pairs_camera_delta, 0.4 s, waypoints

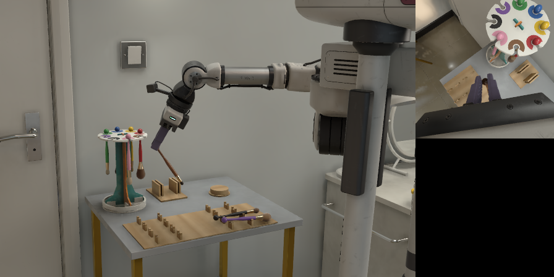R -143 15 1485, -48 82 30, 0 -35 94, 13. Camera 1377, 1 -97 -23

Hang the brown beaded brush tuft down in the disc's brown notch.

position x=-8 y=-39 z=+46 rotation rx=-2.9 ry=+2.4 rz=+24.7 grip=-13
